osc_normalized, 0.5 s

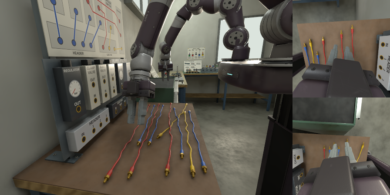R 425 -388 194, 3 -39 -92, -97 -23 7, 25. L 462 249 149, 4 37 -93, 97 -23 -5, 25. Base. Camera 334 647 330, 22 -94 -25, -98 -21 -4

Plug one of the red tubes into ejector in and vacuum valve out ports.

[0.225, 0.139, -0.225, -0.072, -0.077, -0.324, 0.47, 0.036, 0.278, 0.032, 0.074, -0.083, 0.308, 0.47, 0.000, 0.000, 0.000]
